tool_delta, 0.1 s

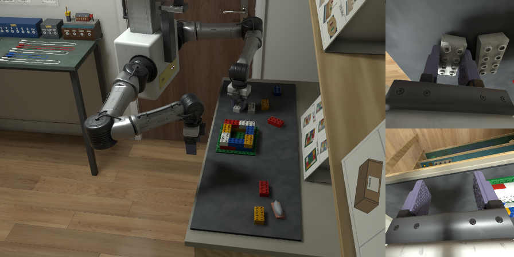R -31 1014 1321, 0 100 0, 18 0 98, 70. L 176 1090 1709, 1 100 0, 89 0 -46, 31. Base. Camera 1119, -2 58 82, 100 3 0

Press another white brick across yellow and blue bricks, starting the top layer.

R500500500 L500500501500500500491 B500500500
